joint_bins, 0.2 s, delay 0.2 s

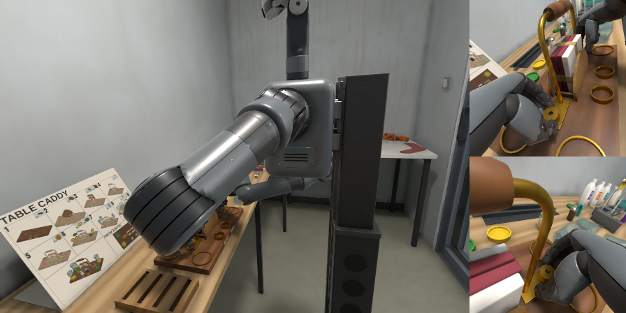R joints -23 12 -44 114 -50 -77 107, 396 -131 49, 32 13 -94, 55 -83 7, 35, tips 17 21 123, 26 73 125, 6 72 124, -13 40 66. L joints 33 72 -77 122 58 -18 20, 402 104 48, -21 -28 -94, -68 73 -7, 16, tips 17 -32 122, 25 -67 125, 6 -61 123, -14 -43 56. Torso joints 738. Base. Camera 16 722 545, 30 -91 -27, -95 -29 -6

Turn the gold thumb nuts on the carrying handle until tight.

130 150 130 137 150 148 109 64 128 129 128 128 127 128 128 127 128 128 128 128 128 128 128 128 129 129 127 3 128 128 128 128 128 128 128 128 128 128 128 128 128 128 128 128
